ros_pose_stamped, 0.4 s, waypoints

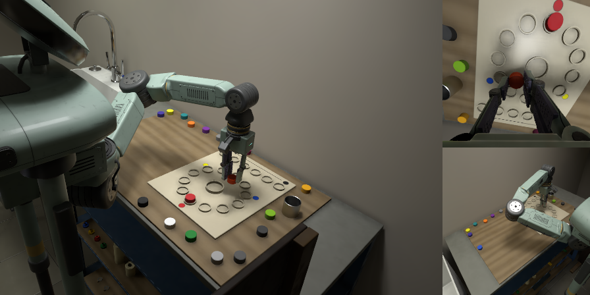R 596 -141 88, 1 0 -100, -22 97 -1, 28. Base. Camera -62 -680 678, 64 58 -51, 71 -70 9
pose: {position: {x: 0.5958, y: -0.1411, z: 0.0880}, orientation: {x: -0.113, y: 0.994, z: -0.003, w: 0.006}}
gripper: {position: 0.0281}
base: {forward: 0.0000, left: 0.0000, turn_left: 0.000}

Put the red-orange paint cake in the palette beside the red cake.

pose: {position: {x: 0.5214, y: -0.0733, z: 0.0850}, orientation: {x: -0.149, y: 0.989, z: -0.001, w: -0.001}}
gripper: {position: 0.0186}
